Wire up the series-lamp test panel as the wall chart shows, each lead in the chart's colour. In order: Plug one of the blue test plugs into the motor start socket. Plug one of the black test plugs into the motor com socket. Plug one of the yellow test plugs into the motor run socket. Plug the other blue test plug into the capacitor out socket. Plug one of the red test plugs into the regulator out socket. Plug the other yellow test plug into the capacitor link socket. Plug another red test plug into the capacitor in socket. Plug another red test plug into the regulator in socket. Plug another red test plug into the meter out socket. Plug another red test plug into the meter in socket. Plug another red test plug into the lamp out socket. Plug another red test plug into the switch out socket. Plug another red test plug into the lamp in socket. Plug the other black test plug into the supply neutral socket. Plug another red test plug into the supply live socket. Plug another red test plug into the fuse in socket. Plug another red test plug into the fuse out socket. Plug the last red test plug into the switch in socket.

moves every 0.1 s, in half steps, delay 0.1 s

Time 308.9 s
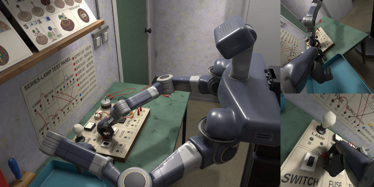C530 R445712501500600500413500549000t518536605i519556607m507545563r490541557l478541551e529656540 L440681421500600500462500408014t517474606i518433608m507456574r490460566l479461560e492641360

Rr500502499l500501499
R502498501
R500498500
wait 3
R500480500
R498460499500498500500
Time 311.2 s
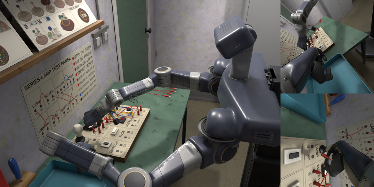C530 R428695499474587542415500448000t518536605i519556607m507545563r490543556l478542550e526644539 L440681421500600500462500408014t517474606i518433608m507456574r490460566l479461560e492641360

R488508504516458515500
R490508503514460514500
R492510503512462513500i503486491
R495510502510466513500
R497508503508468512500
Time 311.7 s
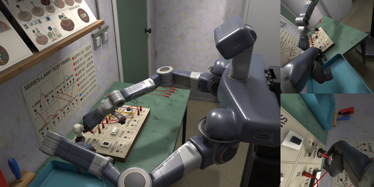C530 R423697500448576539440500420000t518536605i519556607m507545563r490543556l478542550e530647544 L440681421500600500462500408014t517474606i518433608m507456574r490460566l479461560e492641360

R497508503506472511500
R497508503505476510500
R497506501505478510500
R499508502505480510500
R499508504503480510500
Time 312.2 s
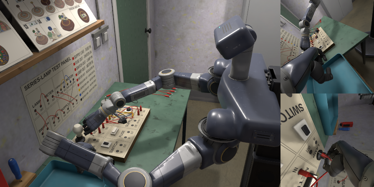C530 R421699500433568528461500408000t518536605i519556607m507545563r490543556l478542550e532653545 L440681421500600500462500408014t517474606i518433608m507456574r490460566l479461560e492641360

R499510502501482509500
R499510502503484508500t501514492i503486492
R500510500504484506500
R501512498502488505500e501524487
R501516498500492504500e501520487
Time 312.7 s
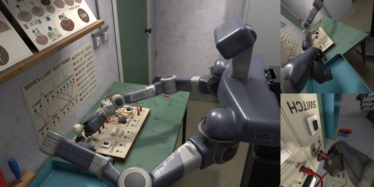C530 R420702500425563519476500403000t518536605i519556607m507545563r490543556l478542550e534661544 L440681421500600500462500408014t517474606i518433608m507456574r490460566l479461560e492641360

R502516501
R504518500499498502500
R504510500
hold
hold
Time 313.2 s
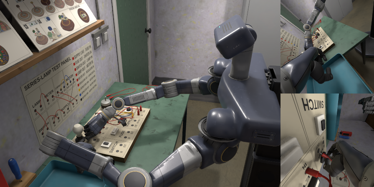C530 R419706499423561516479499402000t517536605i519556608m507545563r490543556l478542550e535664543 L440681421500600500462500408014t517474606i518433608m507456574r490460566l479461560e492641360

hold
R504498500
R507492498
R510492497
R512496496
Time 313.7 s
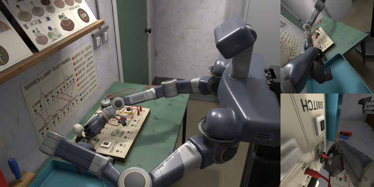C530 R420705499423561516479499402000t517536605i519556608m507545563r490543556l478542550e535664543 L440681421500600500462500408014t517474606i518433608m507456574r490460566l479461560e492641360

R510500497
R506502500
R508502501
R510502502
R508504501
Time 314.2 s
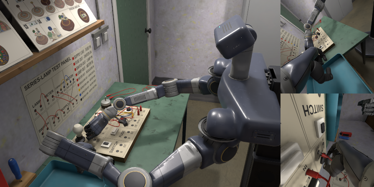C530 R422706499423561516479499402000t517536605i519556608m507545563r490543556l478542550e537664544 L440681421500600500462500408014t517474606i518433608m507456574r490460566l479461560e492641360

R506508500
R506508500
hold
hold
R506498500
